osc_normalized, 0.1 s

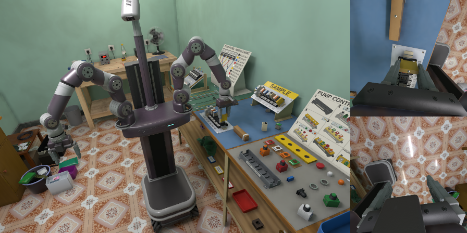R 240 -496 140, 0 0 -100, 0 -100 0, 94. L 169 421 101, 0 -2 -100, 1 -100 2, 45. Base. Camera 1147 -147 776, -84 21 -51, 30 95 -10

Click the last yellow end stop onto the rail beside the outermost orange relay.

[0.000, 0.000, 0.000, 0.000, 0.000, 0.000, -1.00, -0.001, -0.001, -0.019, 0.000, 0.000, 0.000, 0.26, 0.000, 0.000, 0.000]
